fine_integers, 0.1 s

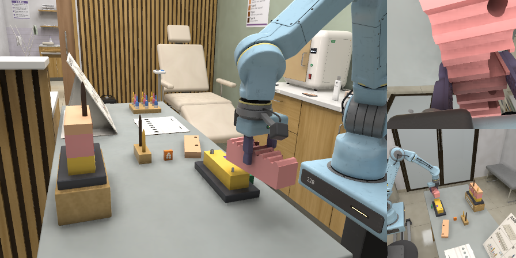R 516 119 123, 1 0 -100, -99 -17 -1, 50. Camera 832 620 360, -34 -89 -30, -94 35 3
51590,11925,12318,-23939,20232,-14,4981

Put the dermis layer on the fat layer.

51912,6227,12418,-23219,21054,-18,4192
